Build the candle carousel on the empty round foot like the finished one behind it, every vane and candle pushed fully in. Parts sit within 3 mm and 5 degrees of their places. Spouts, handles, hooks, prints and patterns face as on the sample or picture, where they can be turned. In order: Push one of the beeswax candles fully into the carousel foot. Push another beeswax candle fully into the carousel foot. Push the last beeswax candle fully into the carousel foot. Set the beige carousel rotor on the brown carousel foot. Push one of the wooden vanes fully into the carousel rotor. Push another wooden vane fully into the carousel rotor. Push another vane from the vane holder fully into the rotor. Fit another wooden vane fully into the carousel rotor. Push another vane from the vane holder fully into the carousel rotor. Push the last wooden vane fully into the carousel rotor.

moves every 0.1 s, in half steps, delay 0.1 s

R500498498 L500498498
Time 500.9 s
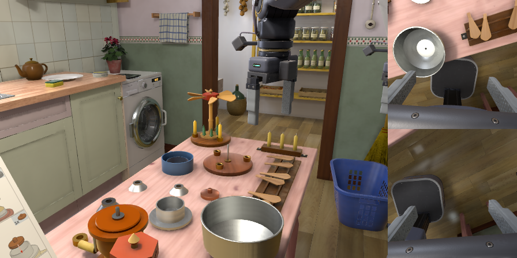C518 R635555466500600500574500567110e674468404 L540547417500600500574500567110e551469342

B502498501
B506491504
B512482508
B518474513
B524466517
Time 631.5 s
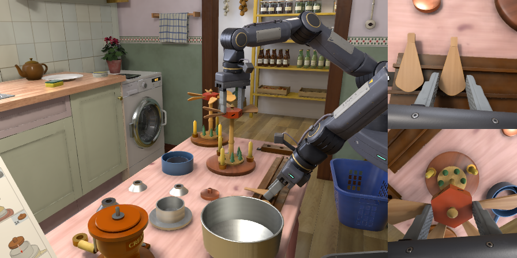C518 R530568514500600501414500449059e599502552 L551615457449582527547500588040e618506408

L502500502500498500490
L502494502500500500490
L504482500500500500500
L506466516504500498500
L511452546512500494500
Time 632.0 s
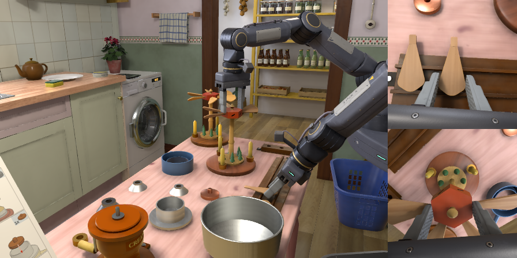C518 R530568514500600501414500449059e599502552 L552611458450582528547499588040e619501411

L514442570518502490500
L516432582522502487500
L516426584522500487500
L520430582522500487500e528458573
L518432582522502487500e527470547
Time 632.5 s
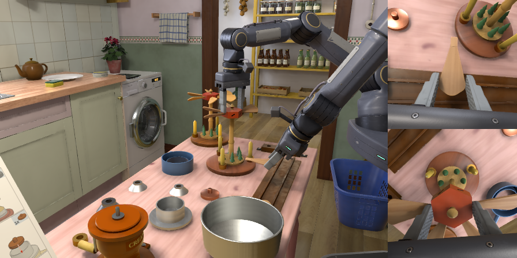C518 R530568515500600501414500449059e599502552 L555596476457580541546480586040e622485438

L516434580522502487500e525476539
L512430578524502487500
L508424576524502487500
L504428566522502489500
L497442546516502492500
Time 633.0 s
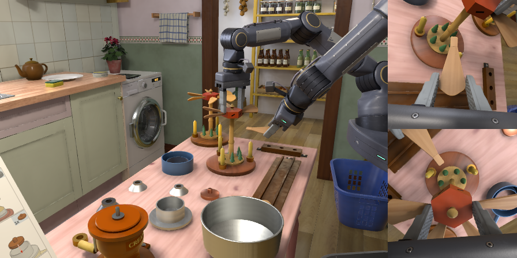C518 R530568514500600501414500449059e599502552 L558578496467574558544458579040e630478448

L495460526512500494500
L494478512508500496500
L496488504
hold
L502498500
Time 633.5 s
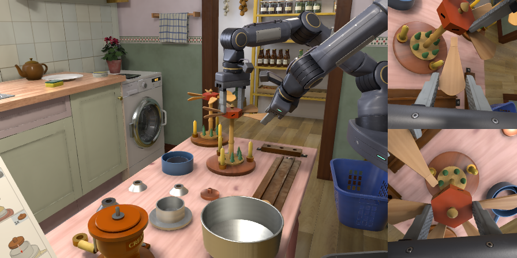C518 R530568514500600501414500449059e599502552 L556570501470571564542450575040e631477450

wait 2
L496496502500502500500
L490494504500504500500
L488494506
L490496506
R504498500 L492498504
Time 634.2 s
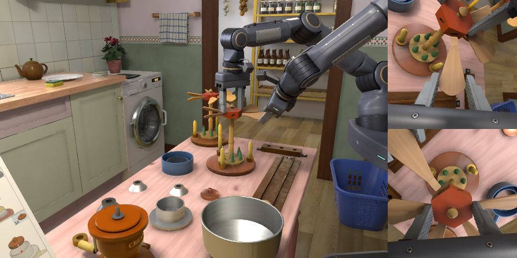C518 R530568515500600501414500449059e599502552 L554570502472571564543450575040e630478451

R506498498 L494500504
R508498498 L490498506
R510498496 L488498508
L490498506
hold
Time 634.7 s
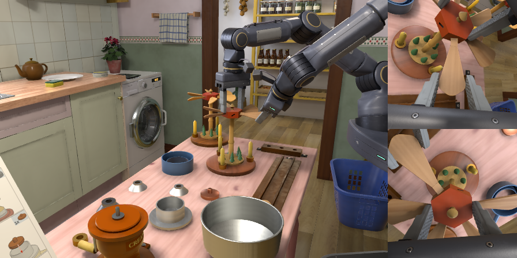C518 R531568515499600501414499450059e599501553 L552570503473571564544450575040e629479453

hold
L490496506
L484498508
L482498510
R510498494 L484498510
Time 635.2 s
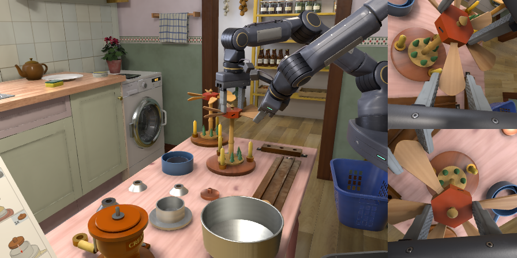C518 R531568515499600501414499450059e600501553 L550570504473571564544450575040e628479454

L488496508
L492496504502498504500
R510498494 L496496502
R508498494 L500496500
R506500496 L500496500
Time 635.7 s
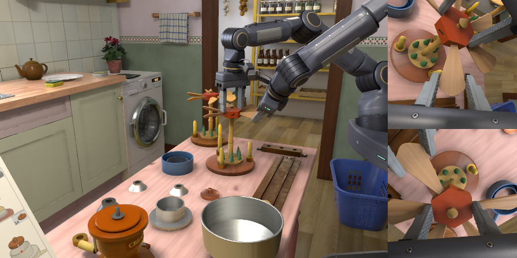C518 R530568515498600502413499450059e600501553 L549570505472571565544449574040e627480454

hold
hold
hold
L502496502500500500510
L502496502500500500508
hold
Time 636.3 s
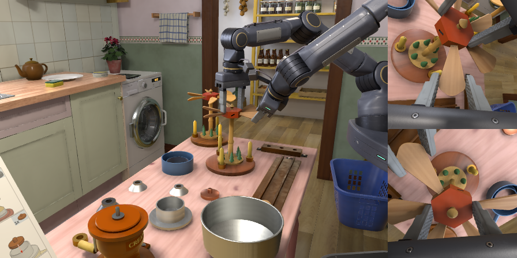C518 R530568515499600501414500450059e599501552 L549570504472571564543450575040e627480454

hold
R504498498
hold
L504498496
L510496492
L527488477
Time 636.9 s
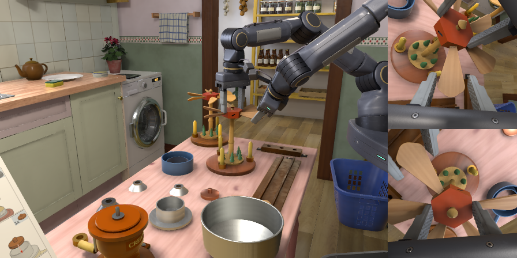C518 R531568515499600501414500449059e599501552 L550569504472571565544449574048e628479454

L553480457
L549494439496498504500
L516528426488496506500
R502498500500488500500 L486556418480492508500e484514480
R500498500500470500500 L478568414478492511500
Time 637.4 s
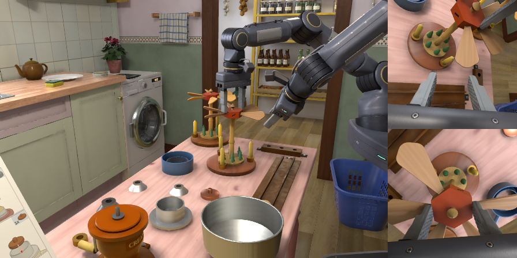C518 R531568514500600501414500449059e599501552 L557571490468573560543455578048e634475447

R502498502500448500500 L478570410476492511500
R502498502500428500500 L478568410476492511500
R502498502500414500500 L476568409476490511500
R502498500502412500500 L478568408476490511500
R502498500502418500500 L478568406476490513500
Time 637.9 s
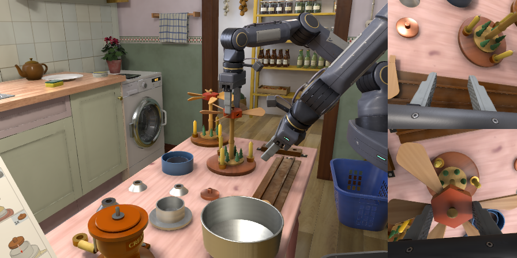C518 R531568514500600501457500410059e599503554 L550590467457580541540477589048e627481442

R502498500500434500500 L478568408476492513500e465542443
R502498502500456500500 L480562416478492511500e470544435
R502498502500480500500 L482550430482492508500e478544432
L489536450486494506500e489538442
L495518472492498504500e495524462
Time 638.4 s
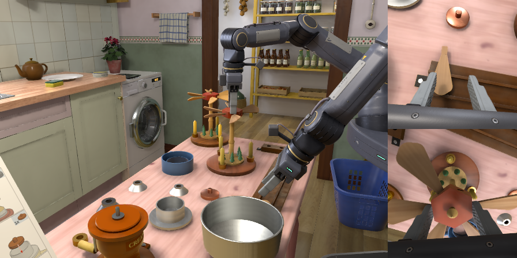C518 R531568514500600501498501400059e598504555 L544606445447582522535497594048e619492427

R504498500 L500508488e498514482
L500500498e498506496
Le498502502
hold
hold
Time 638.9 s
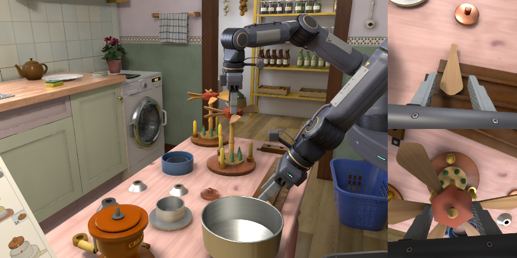C518 R531568514500600501498501400059e598504555 L544608443446582520534500594048e619495421

L502510502
L502520502
L502528500
L502528502
L502520502
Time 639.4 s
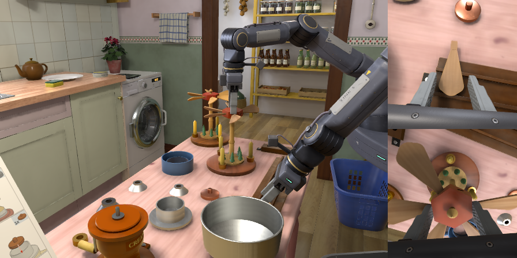C518 R531568514500600501498501400059e598504555 L544612443446582520534500594048e618499416

L502510500500498500500
hold
hold
hold
L502498502498500500460
L502500502498500500460
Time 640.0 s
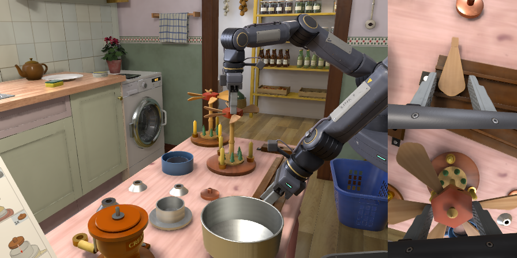C518 R531568514500600501498501400059e598504555 L544615443446582520533499594048e618504411

L502500502500500502460
L504500500500500502460
L504498500500500500490
L502498502500500500490
L500494502500500500490
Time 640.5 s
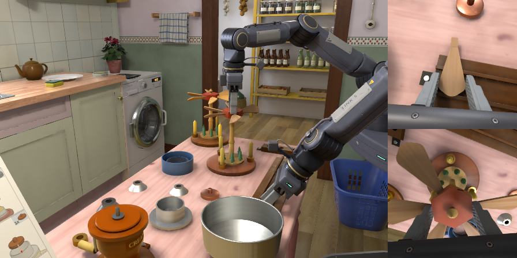C518 R531568514500600501498501400059e598504555 L544615443446582519533500594040e618504410

L504484500
L509466522504502498500
R502498502 L519452558512506494500e495432612
L524440585520508492500e503432622
L530438597522508489500
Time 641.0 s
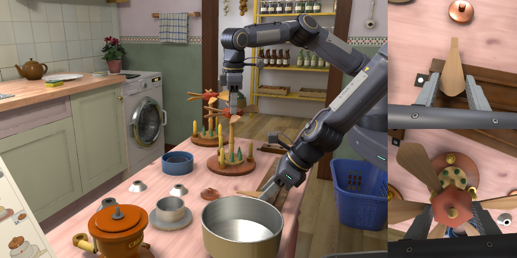C518 R531568514500600501498501400059e598504555 L546607450449582525536494593040e619492428

L530438599522508489500
L530436603524510489500
L532438601524510487500
L530434601524510487500
L528434599524510489500
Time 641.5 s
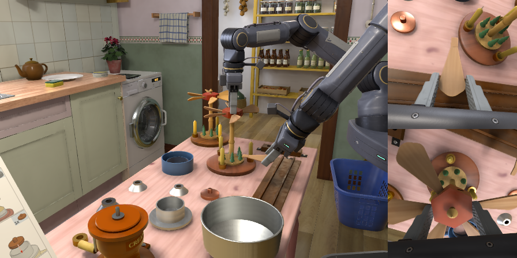C518 R531568514500600501498501400059e598504555 L552592474458579544541473587040e624483443

L524428599524510489500e524482519
L516432584522508489500e516488514
L506434566520508492500
L499446544516506494500
L497468522510504496500
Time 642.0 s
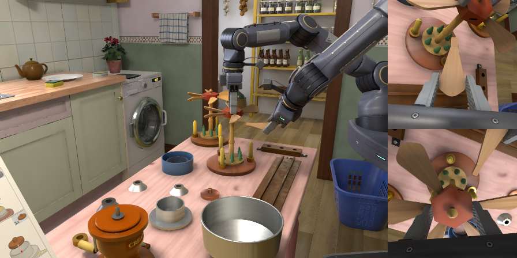C518 R531568514500600501498501400059e598504555 L557575497470572562544453577040e630478449

L498486508
L500494502
hold
hold
hold
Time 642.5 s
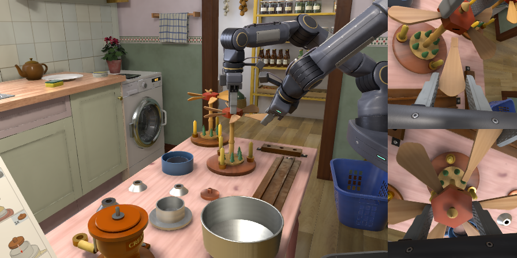C518 R531568514500600501498501400059e598504555 L556570500472570566544449574040e631477449

hold
hold
L502500498
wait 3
L494496504500502502500
L488492508498504502500
L486494508
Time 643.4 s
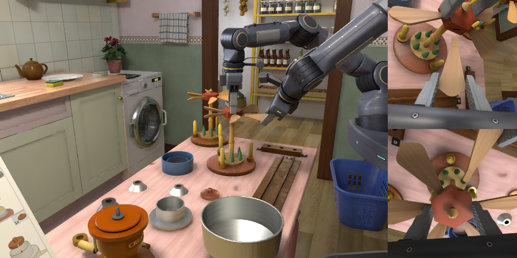C518 R531568514500600501498501400059e598504555 L556570500472570566545449573040e630478449

L490496506
R504498500 L494498504
L494498506
R506498498 L492498506
R510498496 L490498506
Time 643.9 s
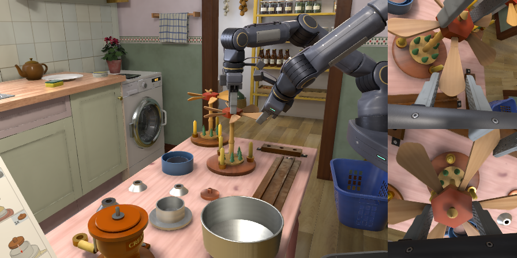C518 R531568515499600501498501400059e598504555 L553570502473571565546450573040e629479451

L490498506
hold
R512498492500498496500
hold
hold
L492494508
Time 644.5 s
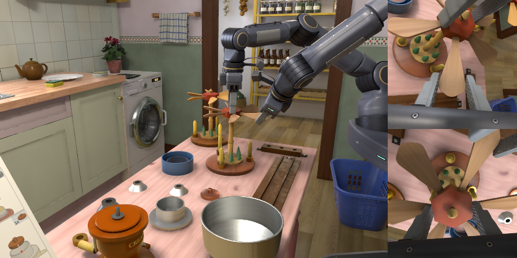C518 R530568515498600501497501400059e598503556 L552570502474571565546450573040e628479452

R514498490 L490494508
L490494508502498504500
hold
L494496506
hold
hold
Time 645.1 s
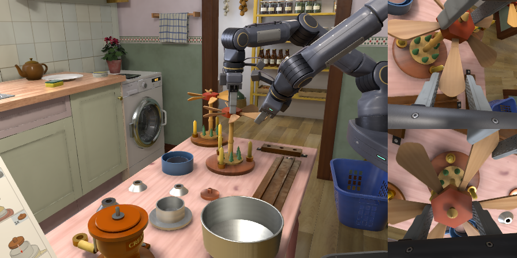C518 R530568515498600502497502400059e598503556 L552570503474571565546450573040e628479452

L490496508
L486496512
L486496510
hold
hold
L488494508
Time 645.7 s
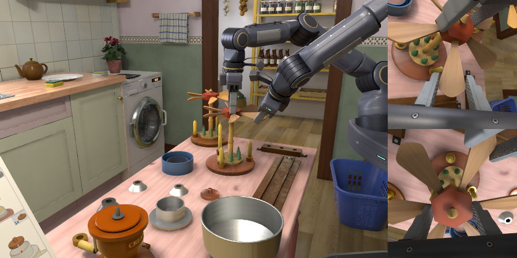C518 R530568515498600502497502400059e598503556 L551570503474571565546450573040e627480453

L484494512
L484496510
hold
hold
hold
L490496504
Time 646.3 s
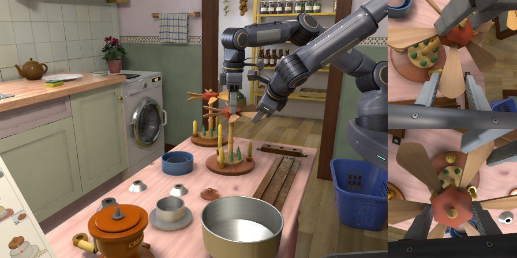C518 R530568515498600502497502400059e598503555 L549570504474571566546449573040e626481454

R516500490 L488496506
L488496504
R514500490
R508500494 L494496500
R504498496 L498496496
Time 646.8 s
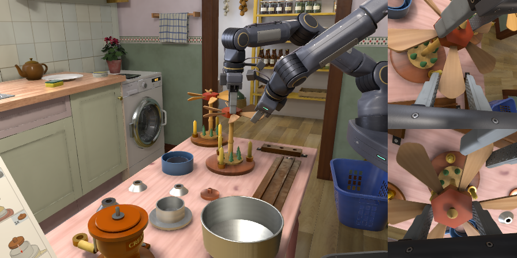C518 R530568515498600502497502400059e598503555 L549570505474571566546449573040e626481454

hold
hold
hold
L500498498500498500510
L500498498500498500508
hold
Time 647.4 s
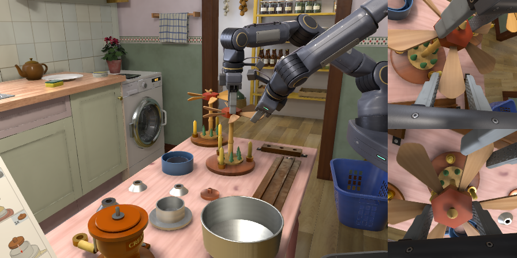C518 R530568515499600502498502400059e598504555 L549569504473571566546449573040e626481454

R504498500 L502498500500500502500
L506498498
R502500500 L512494492
L527488477
L549480457
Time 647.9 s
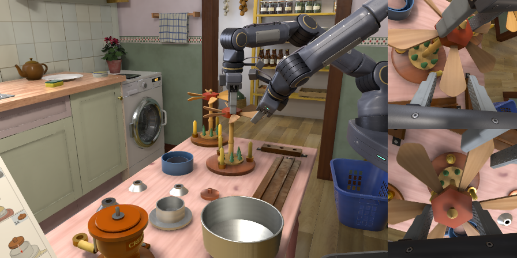C518 R530568515500600501498501400059e598504555 L551568502472570566546450573048e629479452

L561474451
L555470459
L545474471
L532480483
L520486490
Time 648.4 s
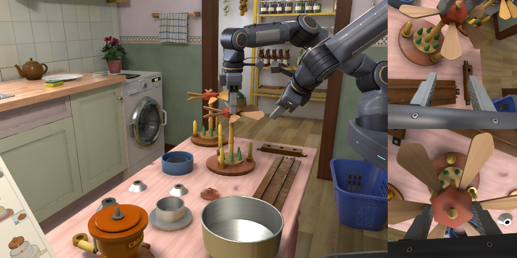C518 R531568515500600501498501400059e598504555 L563563493472570566546450573048e639473445

L514492494
hold
L504498500
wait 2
R504500500500500500510
R504500500500500500507
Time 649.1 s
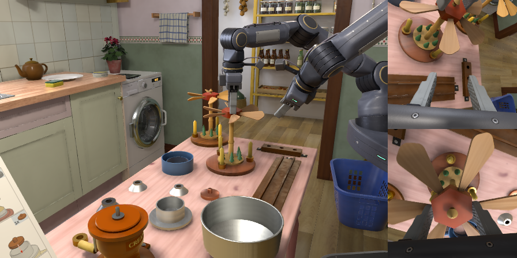C518 R531568515500600501498501400059e598504555 L565561492472570566546450573048e642471444

hold
hold
hold
hold
R502492500
